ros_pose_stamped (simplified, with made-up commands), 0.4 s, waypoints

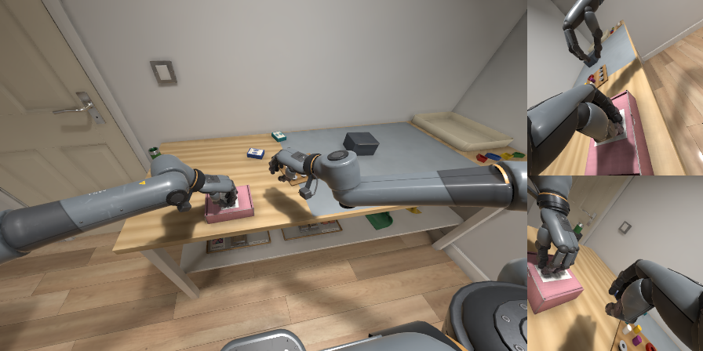R 539 -135 150, 38 20 -90, 78 46 43, 15, tips 17 31 124, 25 62 124, 6 63 125, -14 63 121. L 517 42 64, 7 -6 -100, -32 94 -8, 2, tips 17 -38 124, 24 -56 124, 6 -56 125, -13 -57 121. Base. Head -10 43. Camera 130 -14 536, 72 -13 -68, -17 -98 0
right_pose: {position: {x: 0.5387, y: -0.1346, z: 0.1500}, orientation: {x: 0.484, y: 0.847, z: 0.185, w: 0.120}}
right_gripper: {position: 0.0153}
right_thumb: {thumb_x: 0.0168, thumb_y: 0.0307, thumb_z: 0.1236}
right_index: {index_x: 0.0249, index_y: 0.0623, index_z: 0.1244}
right_middle: {middle_x: 0.0056, middle_y: 0.0628, middle_z: 0.1248}
right_ring: {ring_x: -0.0140, ring_y: 0.0627, ring_z: 0.1211}
left_pose: {position: {x: 0.5169, y: 0.0423, z: 0.0638}, orientation: {x: -0.163, y: 0.986, z: -0.037, w: 0.028}}
left_gripper: {position: 0.0022}
left_thumb: {thumb_x: 0.0167, thumb_y: -0.0376, thumb_z: 0.1240}
left_index: {index_x: 0.0243, index_y: -0.0564, index_z: 0.1243}
left_middle: {middle_x: 0.0056, middle_y: -0.0561, middle_z: 0.1249}
left_ring: {ring_x: -0.0134, ring_y: -0.0568, ring_z: 0.1214}
base: {forward: 0.0000, left: 0.0000, turn_left: 0.000}
head: {pan: -0.176, tilt: 0.751}

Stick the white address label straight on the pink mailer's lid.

right_pose: {position: {x: 0.5399, y: -0.1349, z: 0.1492}, orientation: {x: 0.484, y: 0.847, z: 0.185, w: 0.119}}
right_gripper: {position: 0.0468}
right_thumb: {thumb_x: 0.0168, thumb_y: 0.0147, thumb_z: 0.1236}
right_index: {index_x: 0.0260, index_y: 0.0785, index_z: 0.1243}
right_middle: {middle_x: 0.0056, middle_y: 0.0780, middle_z: 0.1248}
right_ring: {ring_x: -0.0151, ring_y: 0.0790, ring_z: 0.1211}
left_pose: {position: {x: 0.5196, y: 0.0611, z: 0.0991}, orientation: {x: -0.163, y: 0.986, z: -0.038, w: 0.026}}
left_gripper: {position: 0.0407}
left_thumb: {thumb_x: 0.0167, thumb_y: -0.0151, thumb_z: 0.1239}
left_index: {index_x: 0.0268, index_y: -0.0779, index_z: 0.1249}
left_middle: {middle_x: 0.0056, middle_y: -0.0738, middle_z: 0.1245}
left_ring: {ring_x: -0.0158, ring_y: -0.0783, ring_z: 0.1214}
base: {forward: 0.0000, left: 0.0000, turn_left: -0.001}
head: {pan: -0.175, tilt: 0.749}
